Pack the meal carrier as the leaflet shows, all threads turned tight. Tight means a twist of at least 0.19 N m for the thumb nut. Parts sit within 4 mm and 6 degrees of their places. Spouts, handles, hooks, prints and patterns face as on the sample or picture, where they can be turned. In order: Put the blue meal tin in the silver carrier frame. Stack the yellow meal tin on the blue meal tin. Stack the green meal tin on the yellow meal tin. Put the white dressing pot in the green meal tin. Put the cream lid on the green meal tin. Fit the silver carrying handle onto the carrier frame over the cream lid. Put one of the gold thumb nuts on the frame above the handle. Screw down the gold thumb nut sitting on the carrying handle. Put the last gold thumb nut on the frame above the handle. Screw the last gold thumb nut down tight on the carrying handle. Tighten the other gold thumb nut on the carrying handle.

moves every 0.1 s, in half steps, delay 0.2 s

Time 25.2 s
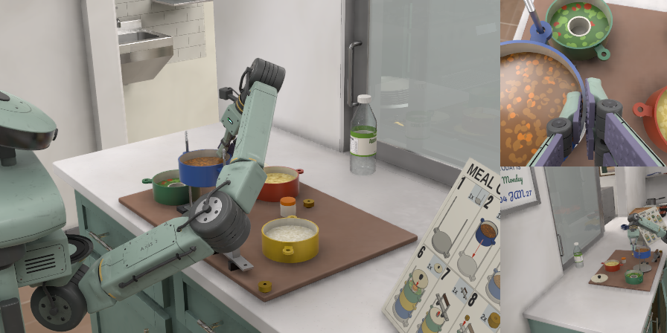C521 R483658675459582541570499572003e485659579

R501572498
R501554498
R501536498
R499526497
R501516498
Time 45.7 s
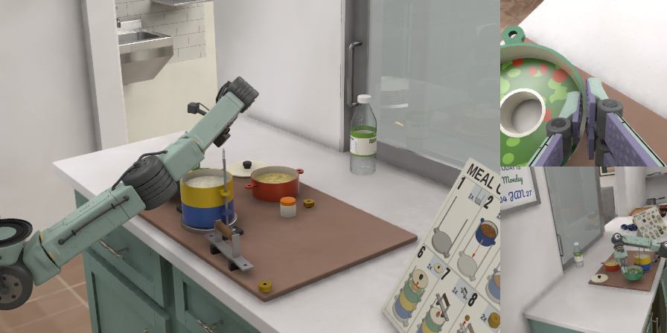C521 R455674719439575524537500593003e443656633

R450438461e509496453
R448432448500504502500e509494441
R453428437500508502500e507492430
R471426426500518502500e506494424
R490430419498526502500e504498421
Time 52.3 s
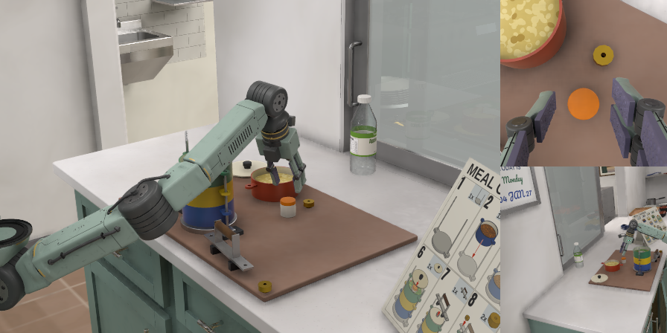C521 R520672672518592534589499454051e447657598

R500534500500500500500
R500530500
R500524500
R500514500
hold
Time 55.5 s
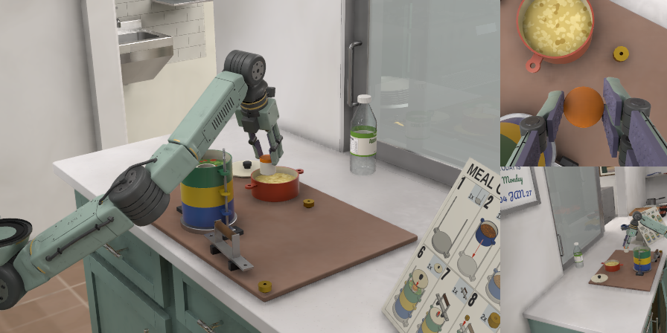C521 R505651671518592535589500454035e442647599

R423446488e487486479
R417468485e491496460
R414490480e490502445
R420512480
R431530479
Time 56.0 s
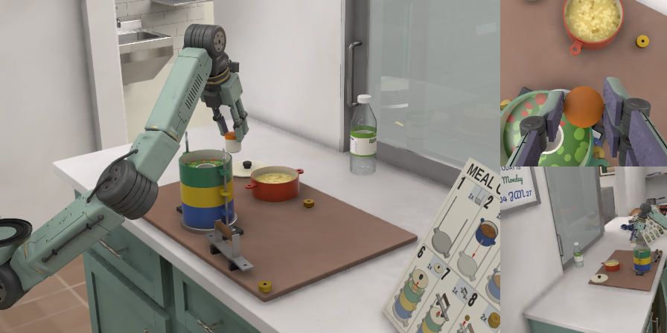C521 R483638668519592535589499454035e438644590

R452530485
R471522493
R486512498
hold
hold
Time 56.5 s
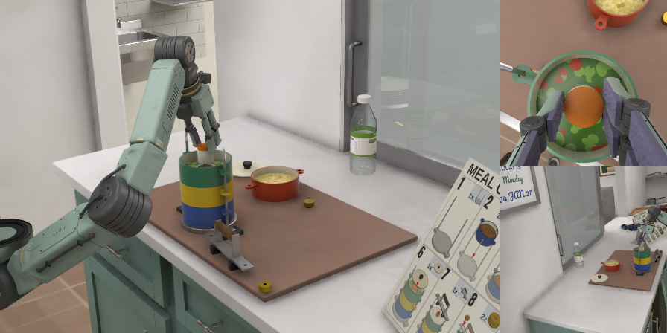C521 R471644665518592535589500454035e437647580

hold
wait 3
R502502500
hold
hold
hold
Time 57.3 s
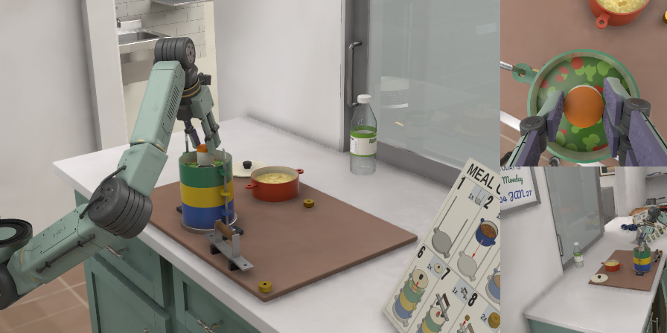C521 R472644665518592535589500454035e437647580

R500506498
R500514498
R500518500
R500518500
R500522500
R500526500
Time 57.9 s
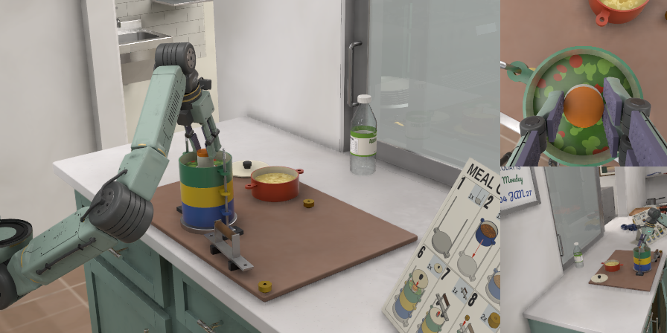C521 R472648665518592535589500454035e437649578

R500524500
R500520500
R500512500
hold
hold
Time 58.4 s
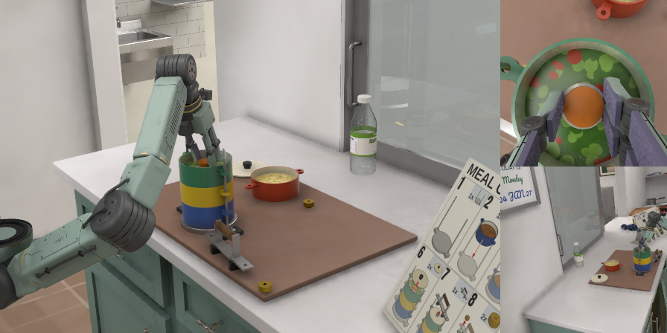C521 R472654665518592535589500454035e438653575

R500500500500500500510
hold
hold
hold
R500492500
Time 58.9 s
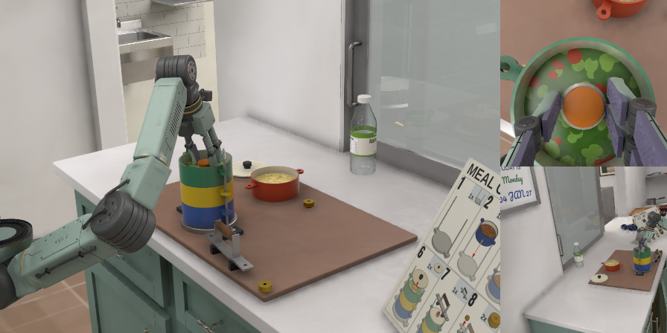C521 R472654665518592535589500454046e438653575

R500476500
R501464506500500500492
R507460519
R517468540502502498500
R527480564503506496500
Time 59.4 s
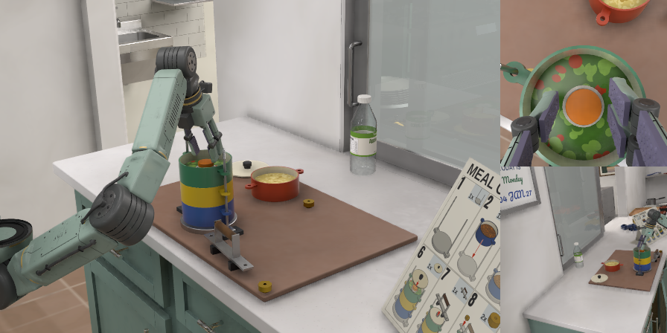C521 R472647666517592535589501454041e438648580

R534496583503510496500e513488574
R535510590505512497500e526510582
R535528590505512497500e526522572
R532548583505514497500e521522553
R525558574505514497500e518524536
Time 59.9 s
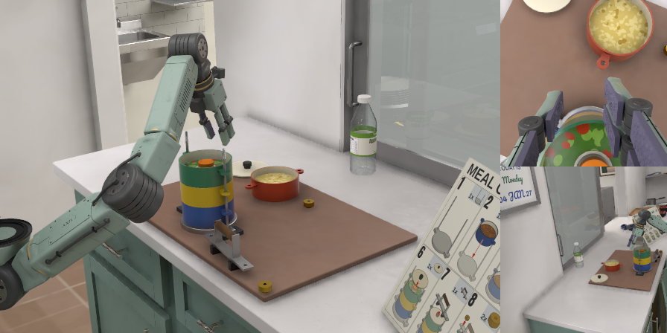C521 R481647688522591536585500447038e442648600

R524556567505512497500e523536539
R521548555505508497500e524538537
R514534535503506496500e515526521
R505520517
hold
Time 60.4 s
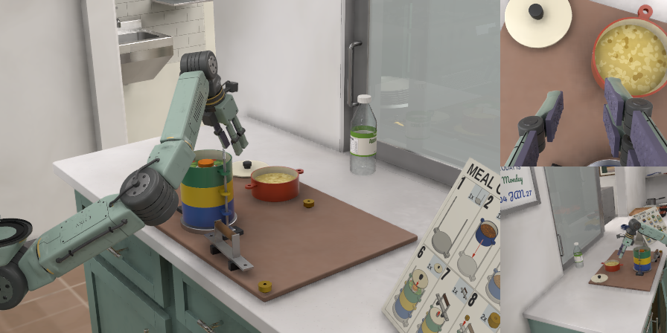C521 R487660704528589536579500439038e447655610

hold
hold
B500501499
B497505497
B494512493
B490519490
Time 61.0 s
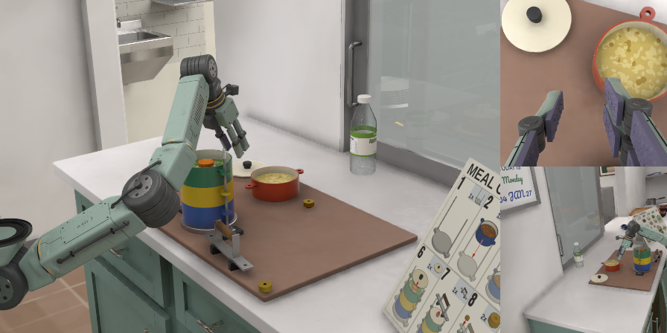C521 R487661704528589536579500439038e447656610

B487525487
R500500502 B485530484
B484534481
B482538479
B480540479
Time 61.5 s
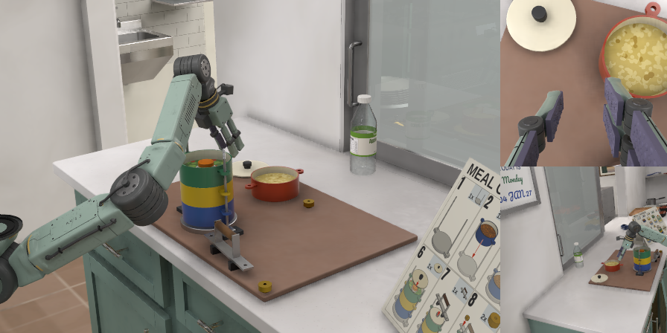C521 R483661706530589535576500435038e437656614

B479541478
B480540478
B481539478
B482537480
B483534482
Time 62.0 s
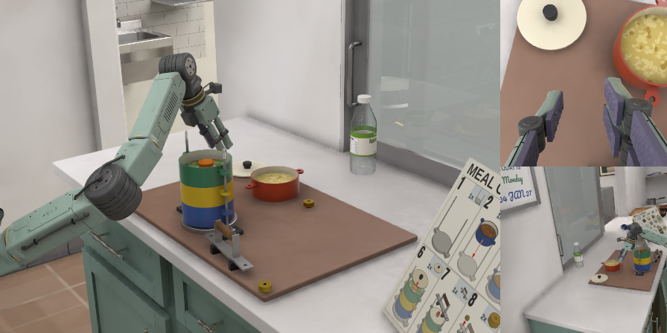C521 R475661710533589532570500429038e422656622

B485531483
B487526485
B490521489
B493515492
B496508496
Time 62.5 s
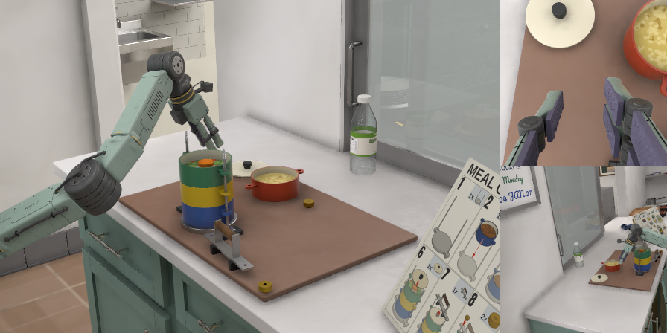C521 R470661713535589530565500424038e412656629

hold
hold
hold
hold
hold
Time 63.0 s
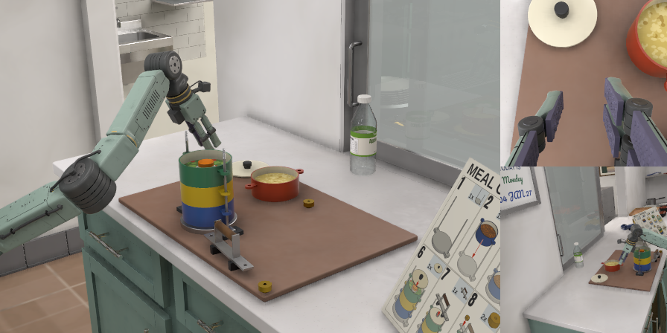C521 R469661714535589530565500424038e410656630

hold
R508504512500502500500
R517508526502506498500
R529516543502510498500
R540522555502514498500
R548526567502516496500
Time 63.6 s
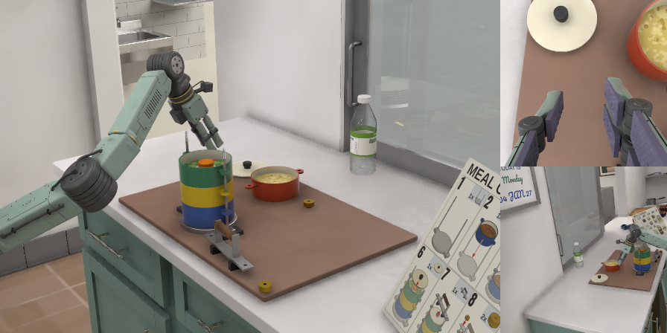C521 R472662718537588529562500422038e411656635

R552528571504518496500
R552530572504516496500
R552530572502512494500
R546528565502508494500
R540524555502504494500
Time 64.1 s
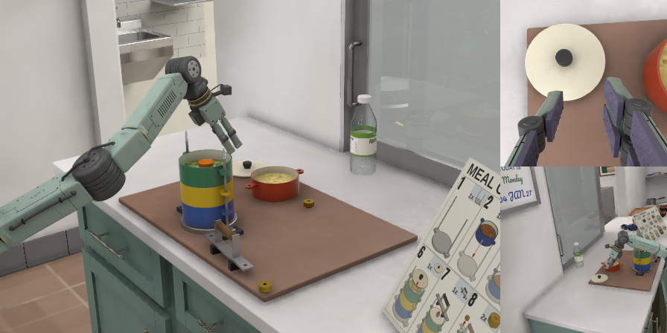C521 R485670736542587525550500414038e412658658

R529520541
R519514525502500496500
R510506512
R504502502
hold
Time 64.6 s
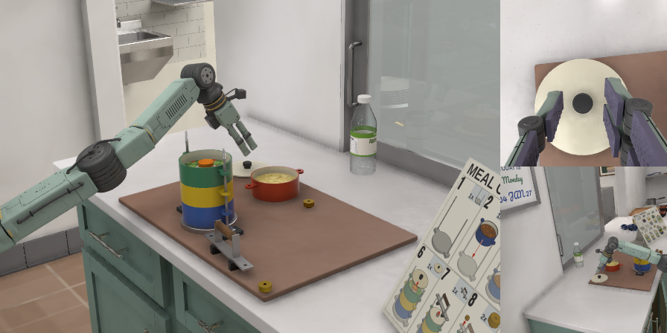C521 R493675747546586525548500412038e409661672

hold
R502514500
R502528502
R502536500
R500534500
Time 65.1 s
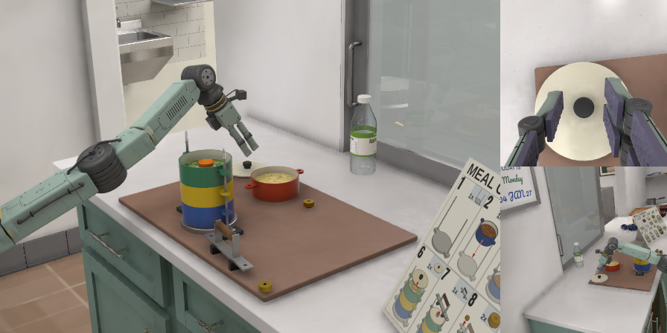C521 R493678747546585525548500412038e411662670

R500532500
R500526500
R498514500502500502500
hold
R500500500
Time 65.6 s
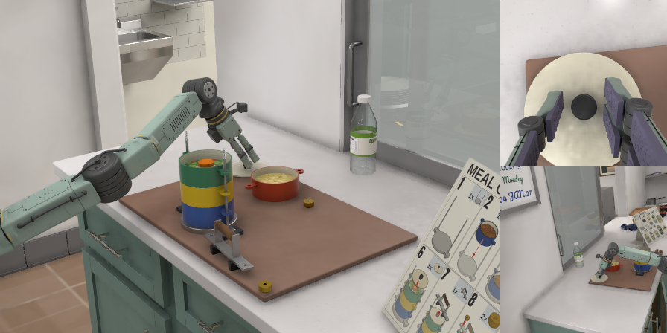C521 R494686747546585525548500412038e413666665

R500500500500500500462
hold
hold
hold
hold
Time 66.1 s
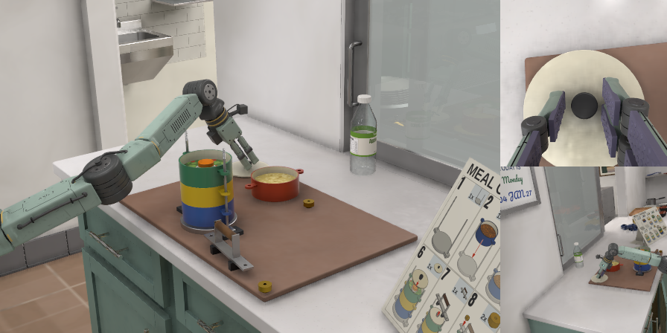C521 R493686747546585526548501412027e414666665

hold
hold
hold
R500496500
R500482500
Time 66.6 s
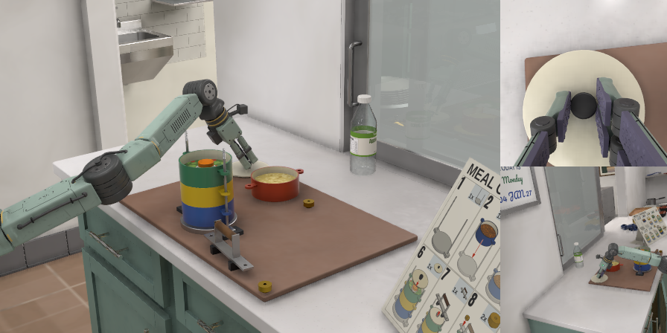C521 R493686747546585526548501412023e414666665

R500466500
R500460500
R500464500
R500478500
hold
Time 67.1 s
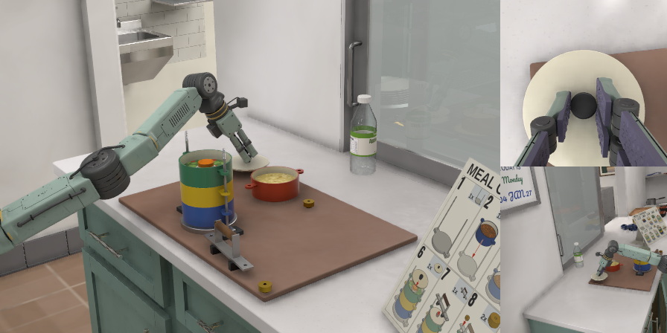C521 R493679747545585526548501412023e411662670

hold
R498488486
R495474468
R490458446
R488450430
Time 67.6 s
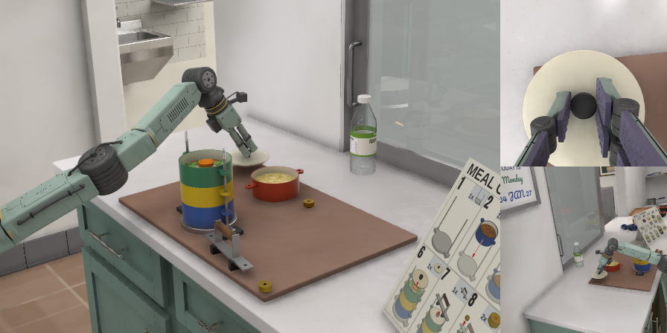C521 R493676745546585526548501412023e411661667

R490442418
R489438414
R489438412e498488446
R487438414e499490454
R487438414
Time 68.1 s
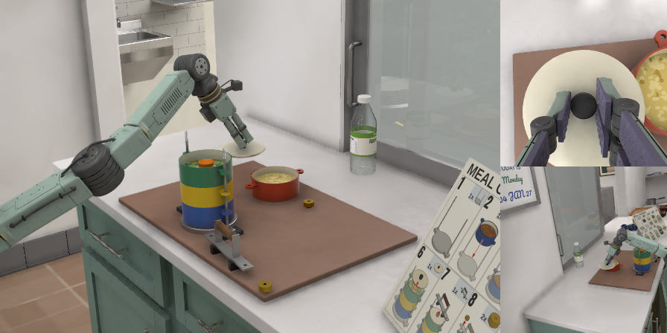C521 R490661725546585526548501412023e411655649

R481434415
R479438413
R479450413
R481464407
R481476401
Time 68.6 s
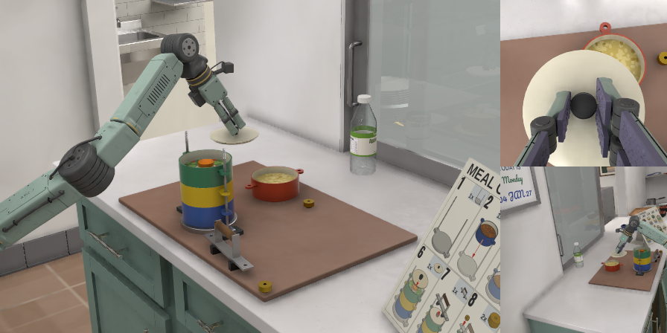C521 R486644701546585526548501412023e407648635

R477488397
R471498399
R463506407e481522415
R458510425
R463512451
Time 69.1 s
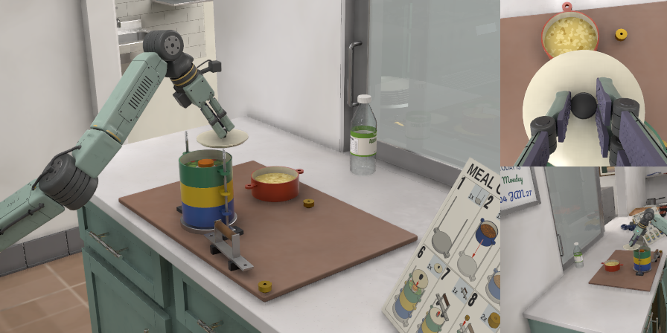C521 R479640674546585526548501412023e401650611

R471510471
R486506488
R496502496
hold
hold
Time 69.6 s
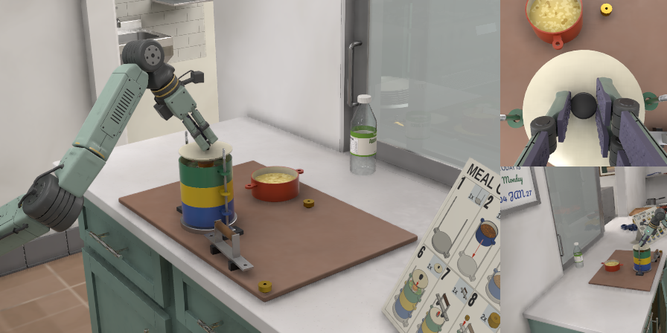C521 R471642664546585526548501412023e399653603

R500508502
R500514502
R500516500
R500514500
R500512500
R500510500
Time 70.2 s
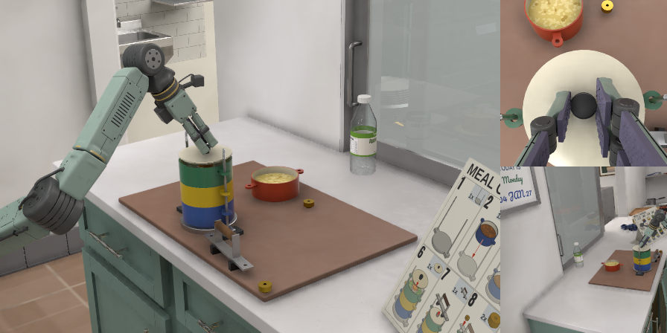C521 R471645664546585526548501412023e399655601

R500506500498498500500
hold
R498500500500500500500
hold
hold
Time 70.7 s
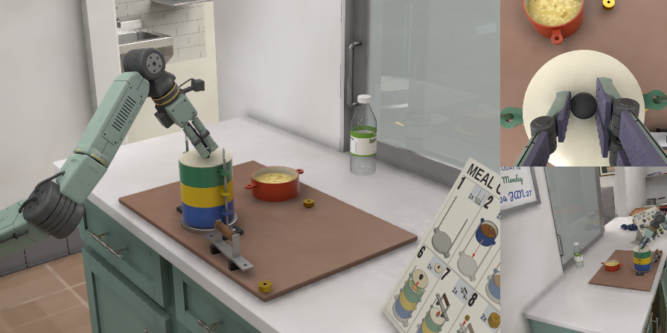C521 R471646665545585526549500413023e399656600

R502500500500500500511
hold
hold
hold
R500498498
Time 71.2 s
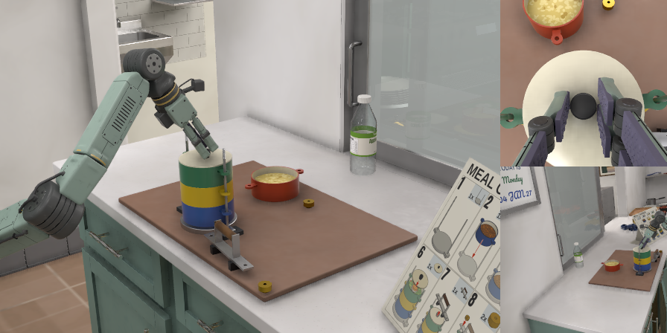C521 R471647665545585526549500413032e399656600

R500484498
R498468496498498500500
R495470474494482500500
R492482444486464500500
R492498416476450501500
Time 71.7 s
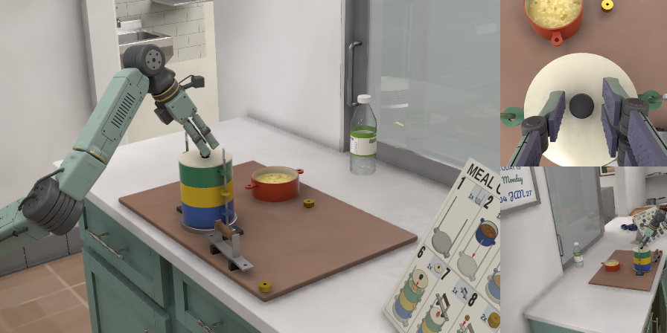C521 R471642664545586526551499414034e398653602

R491510402466440497500
R491518400462438491500
R495524396462438487500
R499530400463438483500e464518445
R505538404467438477500e460528435
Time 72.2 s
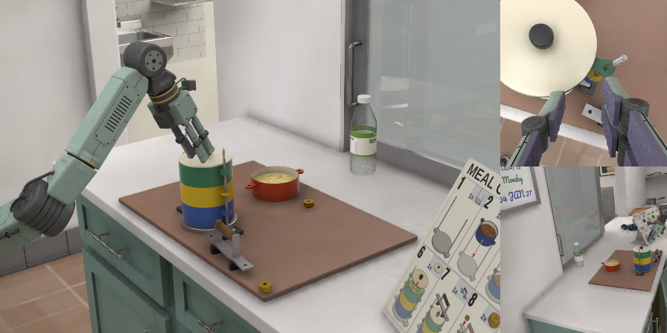C521 R469644639536591522585477453034e393655593

R511546410471438473500
R520556417475438469500e456556429
R528564441481442469500e460564437
R531566463487448470500
R528554485491460476500
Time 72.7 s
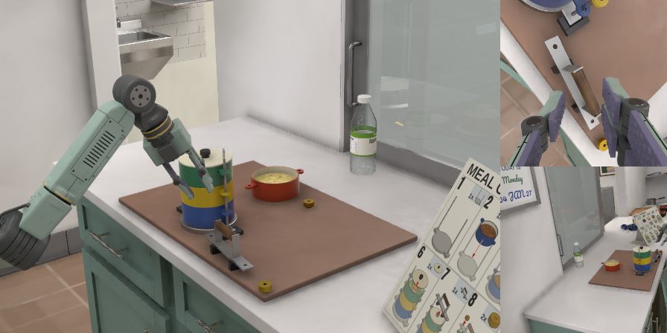C521 R472656615547586520586450514034e382668575

R522536497496474484500
R510514502498488494500
hold
R500500500500500500500
hold
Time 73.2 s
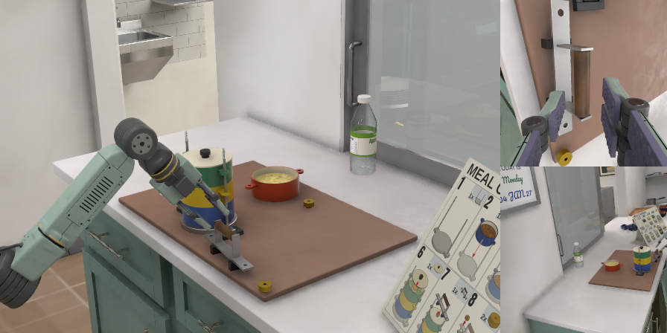C521 R477666612553580529570440539034e382678571

R500502500
R508514506
R516528512
R524540515
R528542515500502498500
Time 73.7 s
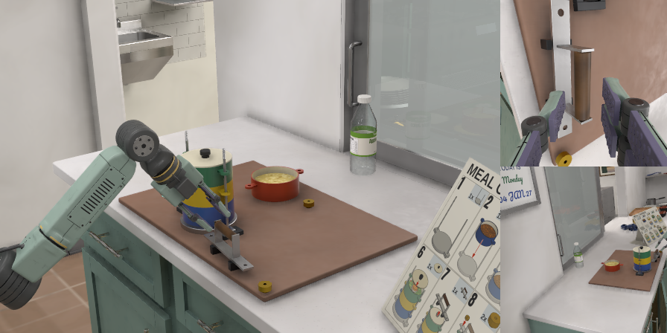C521 R479669613553580529570440539034e383680572

R524538513
R518528509500500500500
R510516506
hold
hold
